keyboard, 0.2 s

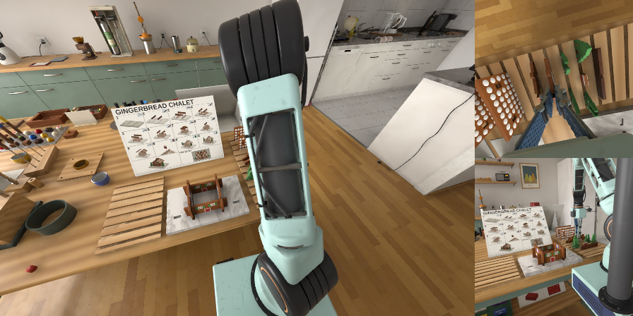R 108 516 524, 0 100 1, 30 1 -95, 7. Base. Camera 1387, 0 72 70, 100 0 0

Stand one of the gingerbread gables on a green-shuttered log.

> a6 r39 s8 x7
